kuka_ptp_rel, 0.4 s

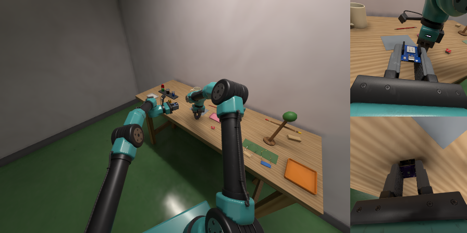R joints 14 45 81 -25 53 -164, 681 -482 27, -1 0 -100, -26 -96 0, 25. L joints -24 83 31 80 62 73, 754 -322 122, 0 -100 2, -100 0 0, 25. Camera 48 -31 660, 71 -28 -65, -37 -93 0

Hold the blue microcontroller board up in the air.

R: PTP_REL {A1 -0.12, A2 -0.26, A3 -0.12, A4 0.11, A5 0.37, A6 -0.07}
R: GRIP(0.0)
L: PTP_REL {A1 0.00, A2 -0.09, A3 0.17, A4 0.05, A5 -0.01, A6 -0.11}
L: GRIP(0.4)
